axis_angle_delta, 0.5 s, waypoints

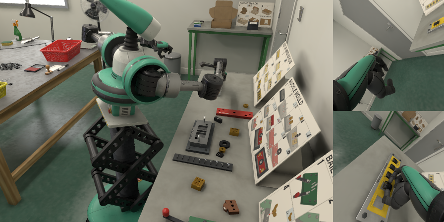R 611 97 22, 0 0 -100, 63 78 0, 11, tips 17 28 107, 18 64 108, 7 44 65, -10 42 57, -22 42 52. L 442 468 128, 37 24 -90, -92 -4 -39, 14, tips 17 -27 106, 17 -67 108, 6 -44 74, -10 -40 66, -21 -39 60. Base. Camera -275 -1135 731, 35 79 -51, 91 -41 -1

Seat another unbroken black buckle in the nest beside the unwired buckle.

right position: -0.1 0.1 -1.0; rotation: 0.01 -0.12 -0.99 0.4; gripper: 0.0; thumb: 0.0 0.3 -0.1; index: 0.1 -0.5 -0.2; middle: 0.0 0.0 0.1; ring: 0.1 -0.1 0.1; little: 0.0 0.0 0.0
left position: 0.1 -0.1 0.0; rotation: -0.64 0.36 -0.67 0.4; gripper: 1.4; thumb: 0.0 0.0 0.0; index: 0.0 -0.1 0.0; middle: 0.0 0.0 -0.1; ring: 0.0 0.0 0.0; little: 0.0 0.0 0.0
base: 0.0 0.0 0.0
